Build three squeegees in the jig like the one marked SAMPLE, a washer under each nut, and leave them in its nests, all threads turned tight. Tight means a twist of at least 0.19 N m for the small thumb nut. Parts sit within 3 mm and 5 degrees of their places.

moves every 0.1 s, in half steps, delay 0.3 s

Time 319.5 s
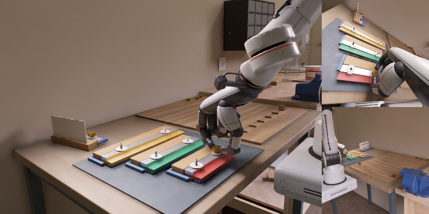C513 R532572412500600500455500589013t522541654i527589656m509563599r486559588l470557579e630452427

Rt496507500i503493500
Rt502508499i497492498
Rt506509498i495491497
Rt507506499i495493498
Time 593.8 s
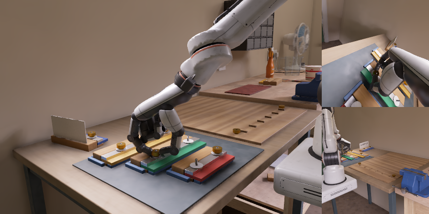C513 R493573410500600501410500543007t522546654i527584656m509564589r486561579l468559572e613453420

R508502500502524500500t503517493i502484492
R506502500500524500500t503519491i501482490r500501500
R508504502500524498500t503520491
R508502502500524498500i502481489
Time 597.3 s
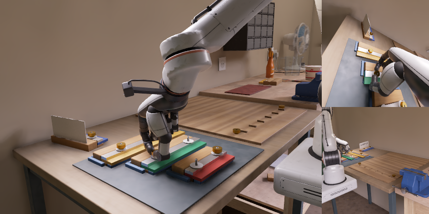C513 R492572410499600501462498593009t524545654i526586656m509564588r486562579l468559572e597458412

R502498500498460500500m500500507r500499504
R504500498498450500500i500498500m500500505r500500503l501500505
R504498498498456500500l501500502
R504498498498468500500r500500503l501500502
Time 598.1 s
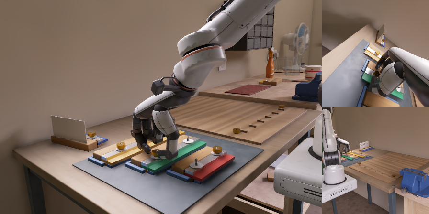C513 R492572410501600500427500569015t524541655i524593656m509561605r486558592l470556583e607454417

hold
hold
hold
R502500500
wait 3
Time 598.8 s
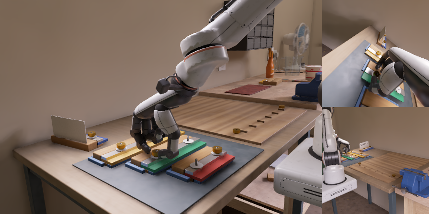C513 R492572410500600500427500568015t524541655i524593656m509562606r486557594l470556585e607454418

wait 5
R508500500500500498500
R512500503
R510500502500500498500
hold
hold
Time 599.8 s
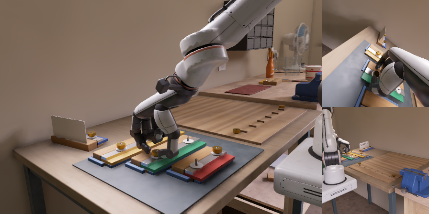C513 R493572410500600500427500568015t524541655i524593656m509562606r486557594l470556585e608454418

hold
R504504498t500502500i500497500
Rt500504500i501495500
Rt500504500
R502500500t500503500i501495500
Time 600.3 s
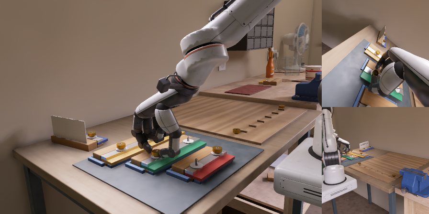C513 R493572410501600500427501568015t524541655i524593656m509562606r486557594l470556585e608454418

Rt500502500i500495500
Rt500497500i500495500
Rt500502498i500496498m500500499r500500499l501500499
Rt501512495i502489494m500500496r500501496l501500497
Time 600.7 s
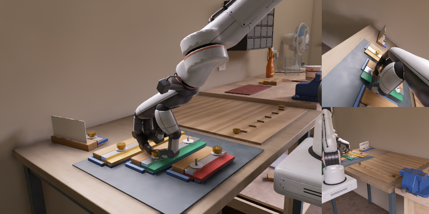C513 R493572410501600500427501568010t524544655i525588657m509562606r486557594l470556585e608454418

Rt502517493i503486492m500499495r500500496l501500496
Rt501511496i502491495m500500495r500500496l501501496
R504500498i501491496m500500495r500500496l501501496
Ri501491496m500500496r499500496
Rm500500496r499501496l500501497
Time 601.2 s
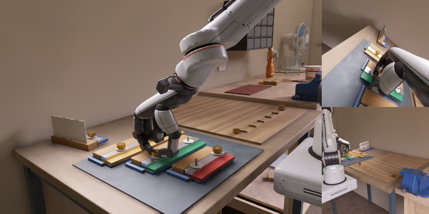C513 R493573410501600500427501568006t524546654i526585656m509561601r486557590l470556582e608454418

Rm500500496r500501496l500501497
Ri502490496m500500496r500501496l500501497
Rm500500496r500501496l500501497
hold
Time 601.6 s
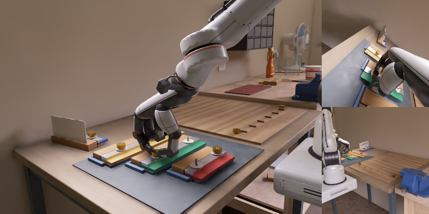C513 R493572410501600500427501568006t524546654i525585656m509562596r486558585l470557577e608454418

Rm500501497r499502498l500501498
hold
Rm500502498r499502498
R504500498500502500500
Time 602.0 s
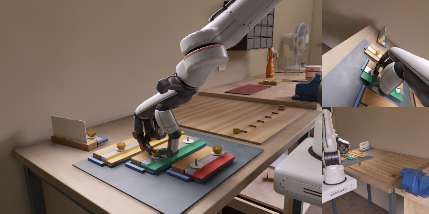C513 R493572410501600500427501568007t524546654i526585656m509562591r486559581l469559574e608454418

R504500498502510500500
R504500498502518500500
R504502498500522500500
R504502500500522500500
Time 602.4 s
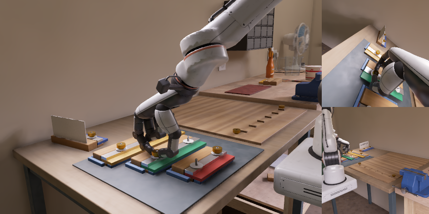C513 R493572410501600500429501570008t524546654i526585657m509564589r485560580l469559573e607454417

R506500500500522500500
R506500498500524500500t503511496i501489495
R506502498502524500500t504513495i502487493
R506502498502524498500t504515494i502485492
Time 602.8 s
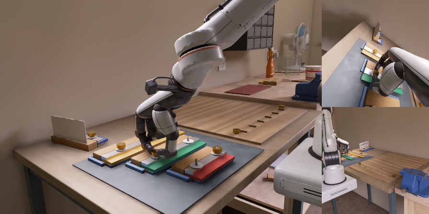C513 R493572410501600500441500581008t523546654i526585657m509564589r485560579l469559573e604455415

R508502500500524498500t503517493i503483491
R510502500500524500500t504519492i504481490
R510502500500524500500t504521491i504480489
R510502500500524500500
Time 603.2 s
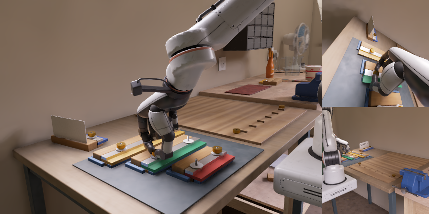C513 R493572410501600500456500590006t523547654i525584656m509564589r485560579l469559573e599457413

R510502500500524500500
R510502500502524500500t506520490
R510504500502520500500
R510504500500514500500
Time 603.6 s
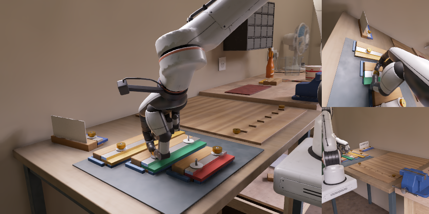C513 R493572410501600500472500596005t522547654i526584656m509564589r485560579l469559573e595459411

R510504500500510500500
R510504500500510500500
R510502498500510500500
R508502498500508500500t507521490
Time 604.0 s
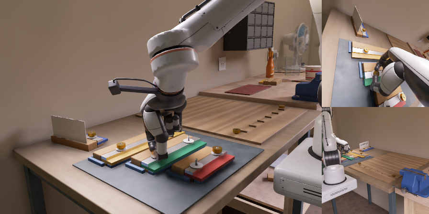C513 R493572410501600500482500598006t521547654i526584656m509564589r485560579l469559573e592460410

hold
hold
R506504498500512500500
R506504498500522500500
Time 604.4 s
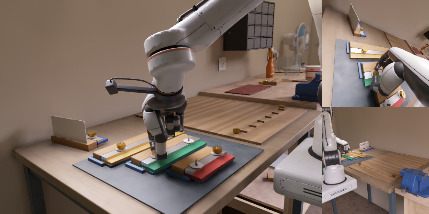C513 R493572410501600500487500599006t522547654i526584656m509564589r485560579l469559573e591460410

R506504498500524500500
R508504498500524500500t509521490
R508504498500526500500
R508504498502524500500
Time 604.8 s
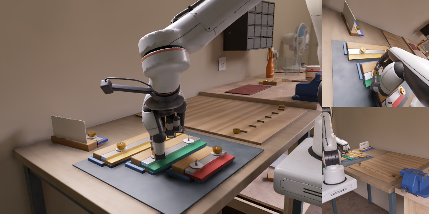C513 R493572410501600500498500600006t520547654i526584656m509564589r485560579l469559573e588462409

R506504496502518498500
R506504496500514498500
R504500502500496502500
R504500502500490502500
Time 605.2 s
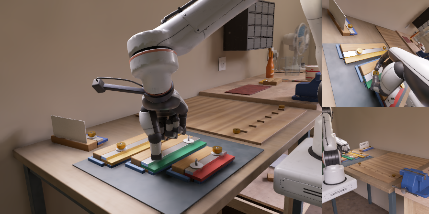C513 R493572410501600501513499599006t520547653i526584656m509564589r485560579l469559573e585464407

Rt511521491
hold
hold
Rt505511496i501490496
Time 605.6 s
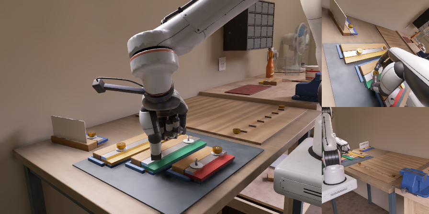C513 R493572410501600500510500600006t521547654i526584656m509564589r485560579l469559573e586464408

R504502498t499500500i500499500
Rt500499500i500501500
Rt500499499i500501499
Rt501498499i500501499
Rt501498500i500502500
Rt502494501i499507500m500498506r500500504l501498503
